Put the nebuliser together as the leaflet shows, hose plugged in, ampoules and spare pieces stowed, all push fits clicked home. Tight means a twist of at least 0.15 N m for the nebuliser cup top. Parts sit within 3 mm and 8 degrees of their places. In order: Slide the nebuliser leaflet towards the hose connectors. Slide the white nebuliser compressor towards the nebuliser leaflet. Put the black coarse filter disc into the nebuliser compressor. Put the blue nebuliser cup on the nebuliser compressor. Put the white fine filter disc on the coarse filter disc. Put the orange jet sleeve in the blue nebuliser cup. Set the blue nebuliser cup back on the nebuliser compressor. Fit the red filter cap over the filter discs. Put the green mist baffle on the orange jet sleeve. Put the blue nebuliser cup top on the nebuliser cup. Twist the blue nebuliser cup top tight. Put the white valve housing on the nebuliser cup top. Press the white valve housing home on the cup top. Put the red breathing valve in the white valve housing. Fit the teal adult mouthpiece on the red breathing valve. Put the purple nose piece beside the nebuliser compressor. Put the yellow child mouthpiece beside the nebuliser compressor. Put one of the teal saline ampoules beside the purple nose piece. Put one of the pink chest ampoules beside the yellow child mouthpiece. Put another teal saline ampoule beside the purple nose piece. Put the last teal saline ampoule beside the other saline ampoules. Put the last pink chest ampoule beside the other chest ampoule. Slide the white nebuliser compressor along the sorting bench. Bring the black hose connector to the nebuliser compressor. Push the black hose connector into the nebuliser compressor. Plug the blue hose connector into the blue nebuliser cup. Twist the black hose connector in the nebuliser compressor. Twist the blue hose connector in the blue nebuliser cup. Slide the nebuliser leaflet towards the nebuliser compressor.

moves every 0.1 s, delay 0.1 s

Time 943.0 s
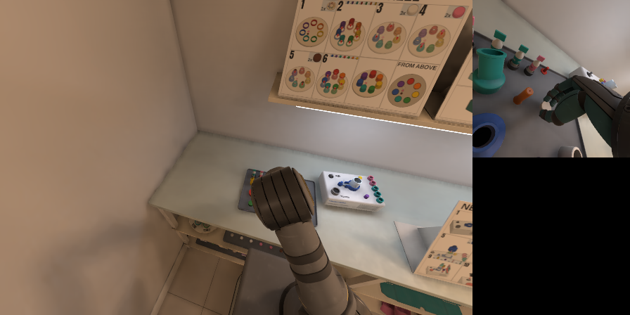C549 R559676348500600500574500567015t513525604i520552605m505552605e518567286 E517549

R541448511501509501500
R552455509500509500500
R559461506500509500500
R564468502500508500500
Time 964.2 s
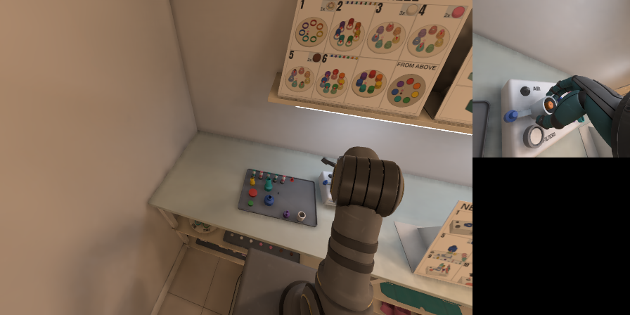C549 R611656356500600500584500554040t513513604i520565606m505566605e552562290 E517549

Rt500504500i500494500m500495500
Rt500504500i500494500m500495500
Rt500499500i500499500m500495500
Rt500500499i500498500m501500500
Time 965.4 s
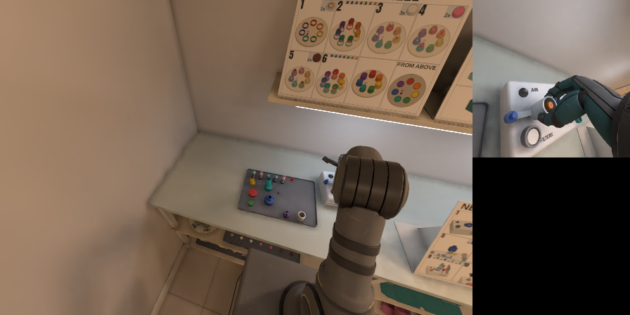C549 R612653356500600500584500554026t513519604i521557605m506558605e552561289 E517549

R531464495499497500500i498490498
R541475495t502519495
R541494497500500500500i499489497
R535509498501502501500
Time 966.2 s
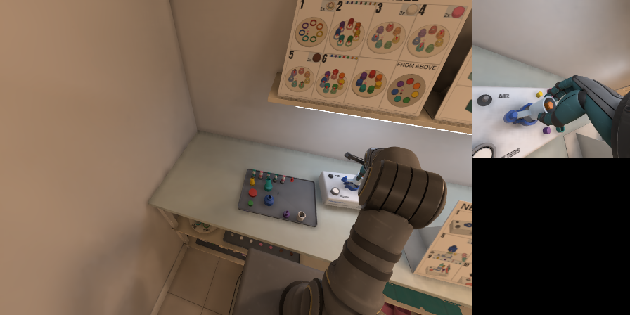C549 R628647354499600500584501555026t513519604i521557606m505558605e563562286 E517549

Rt502520494m500491497
Rt502521494i498488497
hold
hold
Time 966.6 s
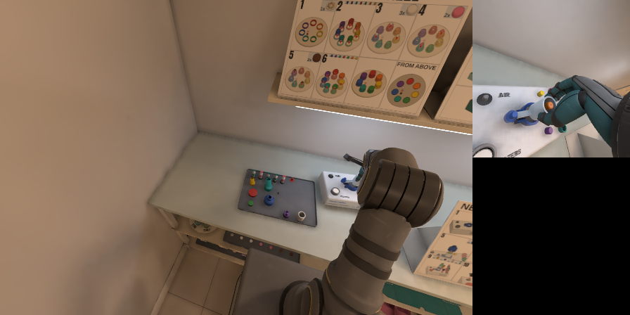C549 R628649354500600500584500555026t513519604i520557606m505558605e563562287 E517549

hold
R500504500
R499508499501500500500
R499510499
R499510499
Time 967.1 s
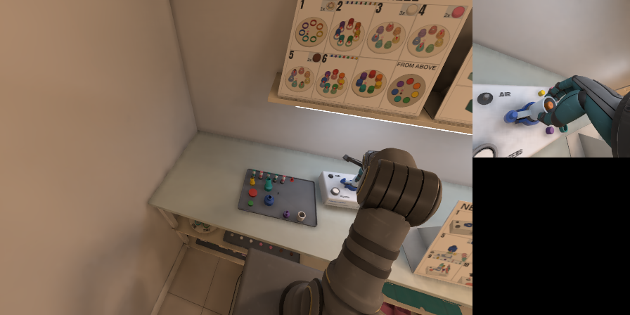C549 R628650354500600501584500555026t513519604i520557606m505558605e563563287 E517549

R500510500
R501510500
R501511500
R501511500
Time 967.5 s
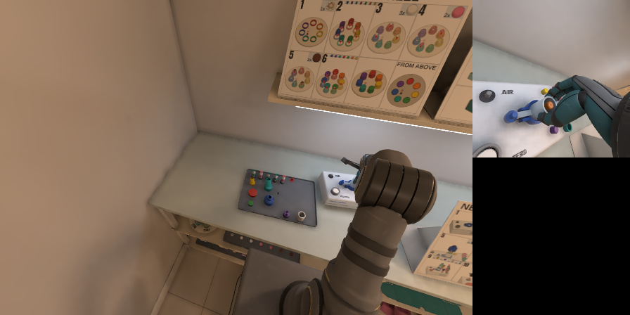C549 R628653354500600501584500555026t513519604i520557606m505558605e563564288 E517549

R500509500
hold
R500502500
hold
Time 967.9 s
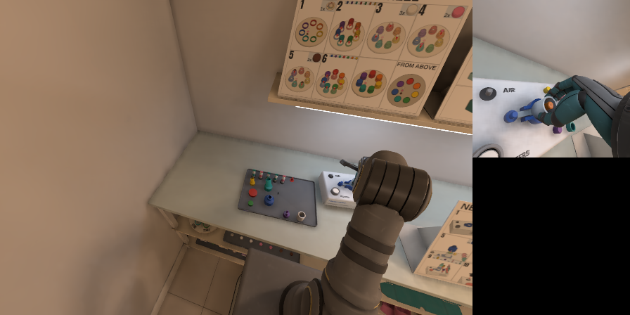C549 R628656354500600501584500555026t513519604i520557606m505558605e564565289 E517549

hold
Rt501511498i499494499m500495499
R500500500t500501500i500500501m500499500
Rt500499500i500501500m500501500
R500497500t500498500i500501500m500502500
R500488500t500498500i500502499m500502500
R499478500t500498500i500503500m500503500
R493472500t500493500i500510499m500508500
R483473500t500490500i500512500m500511500
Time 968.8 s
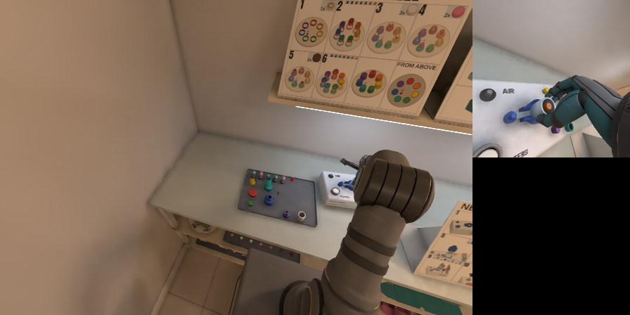C549 R627655354500600501584500555032t512516605i521560606m505560605e563564288 E517549

R464481500t500492500
R446490500i499504500
R434497500
R428502500
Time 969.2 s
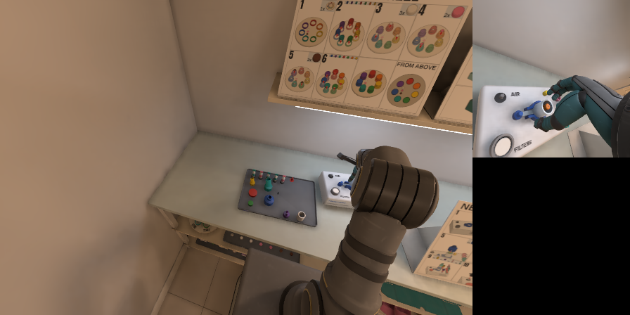C549 R619647354500600501584499555052t512507605i520572606m505571605e556559285 E517549

R427504500m501500500
R427506500
R427506500
R427507500499500500500
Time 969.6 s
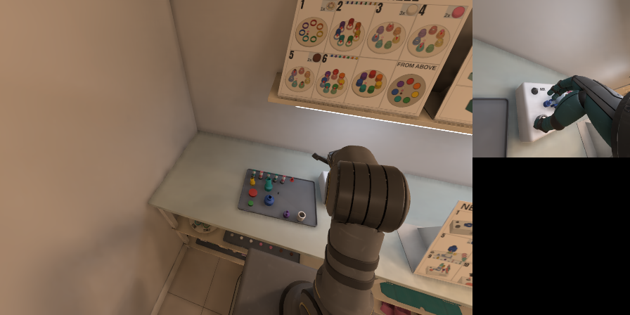C549 R599647354500600501584499555052t512507605i520572606m505572605e543556282 E517549

R427507500e469499489
R427508500e471501490
R427508500e473502491
R427509499
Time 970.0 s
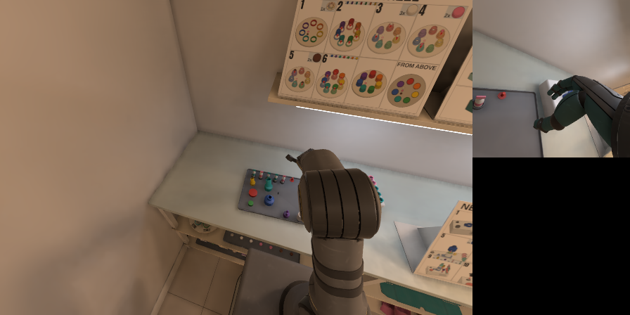C549 R573650354500600501584500555052t512506605i520572606m506572605e532556278 E517549

R427510500
R428512500
R429515500
R429517500
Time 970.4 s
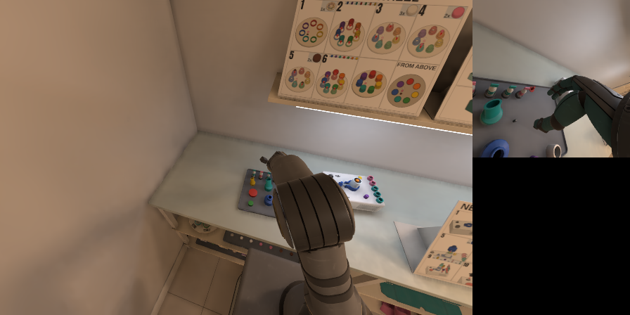C549 R553653354500600501584500555052t512506605i520572606m506572605e523558276 E517549

R432522500500501500500
R438526500
R451532499
R466535499
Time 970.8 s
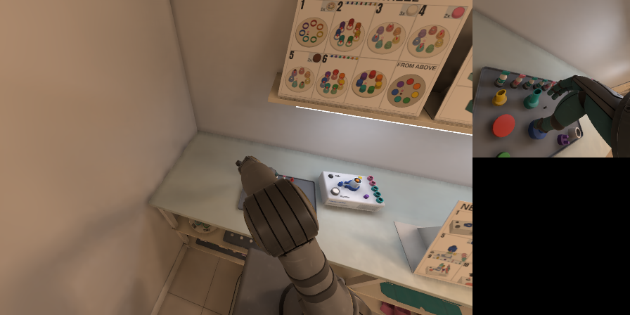C549 R529659355501600501584499554052t512506605i520572606m506572605e513563277 E517549

R481534500
R491529500
R497519500
hold
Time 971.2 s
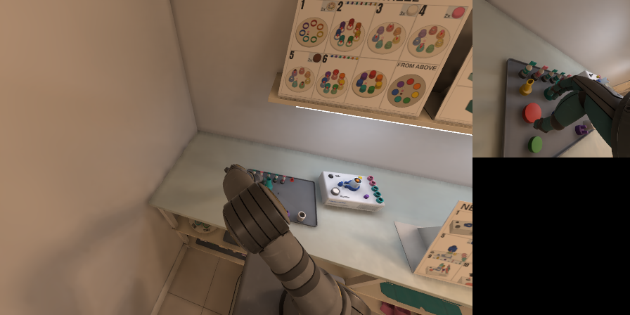C549 R520669354501600501584499554052t512506605i520572606m506572605e507570280 E517549

R501503500
hold
hold
hold
hold
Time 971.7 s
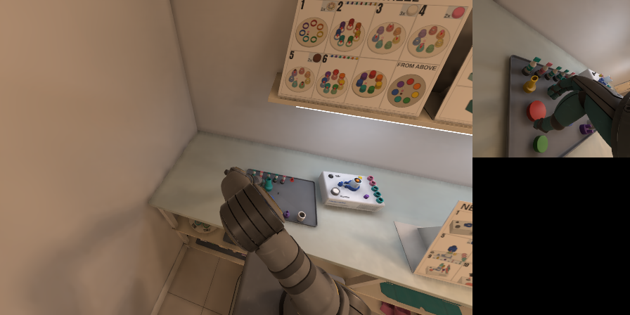C549 R519672354500600501584499554052t512506605i520572606m506572605e506572281 E517549

R501503500
R500507500499499501500
R500511500
R501513500
R502514500
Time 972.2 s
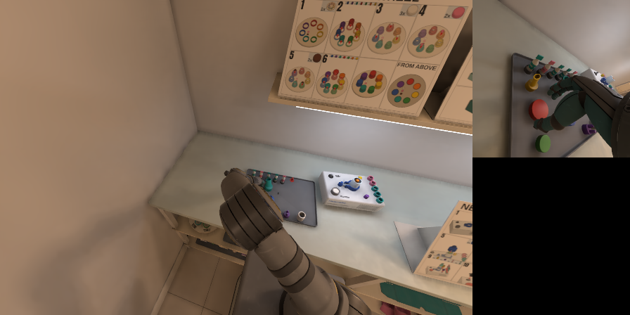C549 R519675354500600500584500555052t512506605i520572606m506572605e506573281 E517549

R501513500
R501511500
R501509500
R501506500
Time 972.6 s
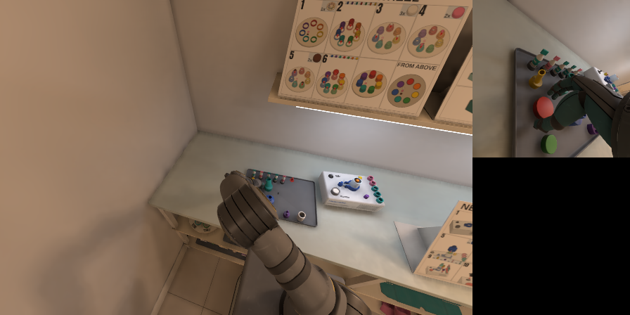C549 R519679354500600500584501555052t512506605i520572606m506572605e504575283 E517549

hold
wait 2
Rt500502500i500499500m500497500
Rt500505500i500497500m500495500
hold
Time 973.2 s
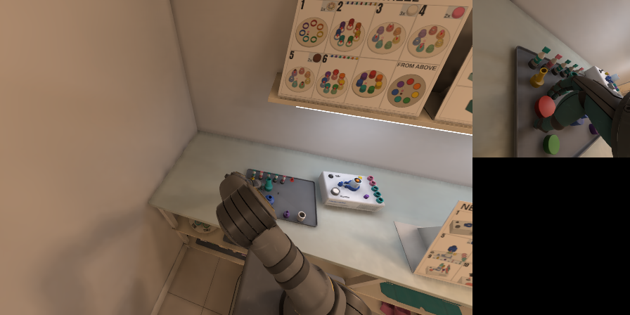C549 R519680354500600500584500555052t512507605i520571606m506571605e504576283 E517549

Rt500504500i500497500m500495500
Rt500504500i500496500m500495500
Rt500504500m500495500
Rt500504500i500495500m500495500
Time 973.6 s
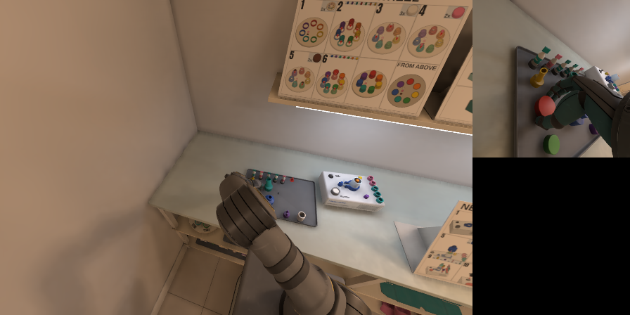C549 R519680354500600500584500555042t513512605i520568606m506565605e504576283 E517549

Rt500504500i500495500m500495500
Rt500499500i500495500m500499500
Ri500494500
Ri500493500
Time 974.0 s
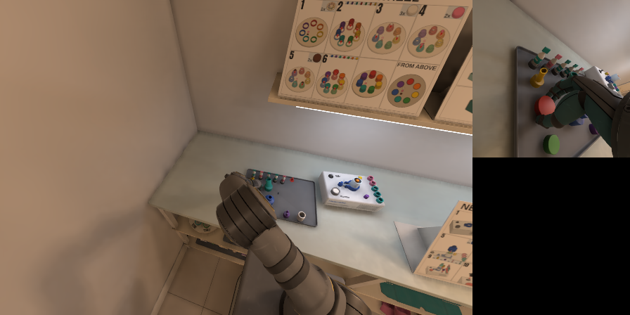C549 R519680354500600500584500555036t513513605i520563606m506562606e504576283 E517549

Ri500493500
Rt501508499i500496499m500496499
Rt502522495i499491497m499490497
Rt503534490i498486495m499485495
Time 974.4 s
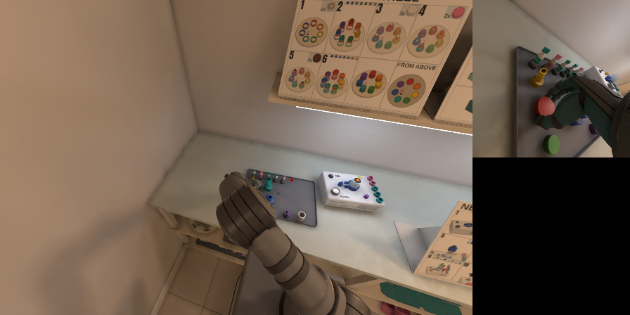C549 R519680354500600500584500555034t512513605i520560606m506560605e504576283 E517549

Rt503535488i498483494m499486494
R501498500i498481494m500484494
R502488500t503531490i498482495m500486495
R504475500500501500500t503524494i498486497m500489497
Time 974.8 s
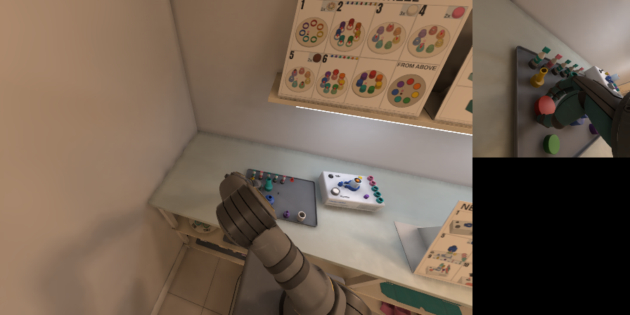C549 R519680354500600500584501555031t512515604i521560605m506559605e504576283 E517549

R513461499500502500500
R523452498500503500500m499489496
R538450497500504500500i498486496
R550453496500506500500t504528492i498484495m499487495
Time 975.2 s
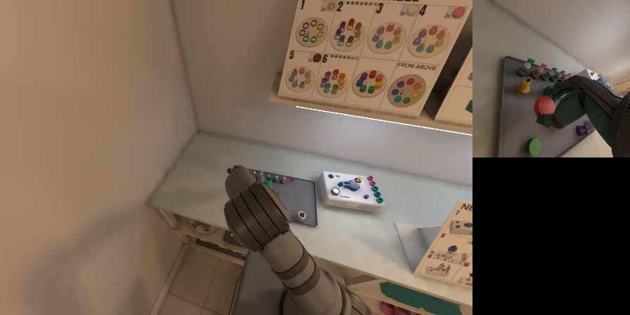C549 R522670354499600500585500553032t512515604i520560606m506559605e508570280 E517549

R560460495500507500500t504531490i498483495m500486495
R566467494500508500500t504534488i498481494m500485494
R570473494499508499500
R572478493499508499500i497482494
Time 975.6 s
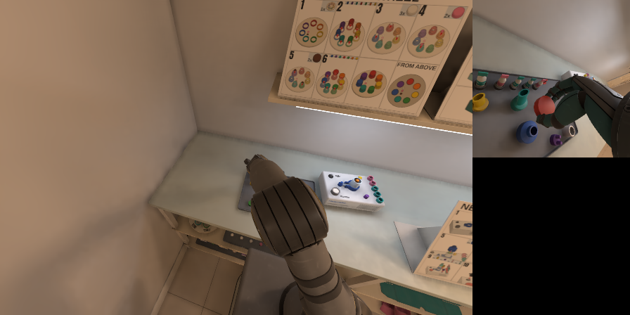C549 R541656353499600501588500547031t513515604i521559606m506558605e517560276 E517549

R574481493500508499500
R574484493500509500500
R574487493500509500500t503528492i498485496m499488496
R575490494500509500500t503525493i498487496m499490496
